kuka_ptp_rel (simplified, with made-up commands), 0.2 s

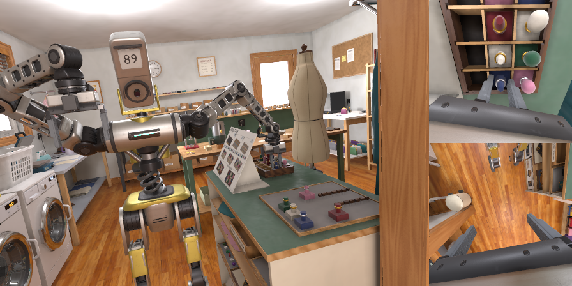R joints 138 35 -105 97 -50 100 -120, 378 -142 385, 0 0 -100, 0 100 0, 110. L joints 46 133 -128 83 -25 38 70, -126 645 51, 0 1 -100, 24 97 1, 30. Torso joints 476. Base. Camera 1098 59 447, -96 20 -17, 23 97 -12

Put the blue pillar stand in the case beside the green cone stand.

L: PTP_REL {A1 -1.63, A2 1.28, A3 1.50, A4 0.86, A5 0.16, A6 0.91, A7 -0.08}
